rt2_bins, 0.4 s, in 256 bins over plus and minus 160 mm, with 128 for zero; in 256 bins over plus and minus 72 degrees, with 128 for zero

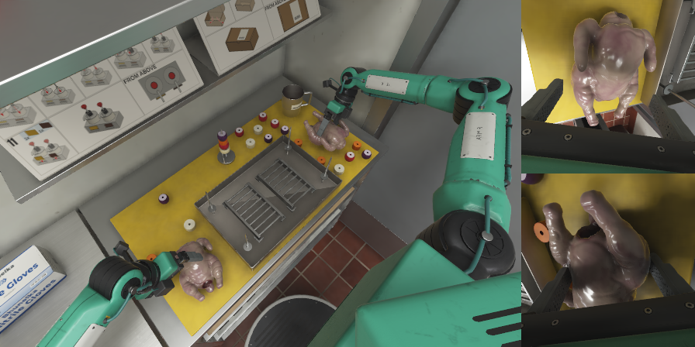R 532 -583 52, -1 41 -91, 2 -91 -41, 97. L 461 123 119, -5 -41 -91, -12 -91 41, 110. Base. Camera 212 73 856, 38 -36 -86, -69 -72 0

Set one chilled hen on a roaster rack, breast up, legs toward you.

0 127 128 136 128 128 128 93 128 128 128 128 128 128 1 128 128 128
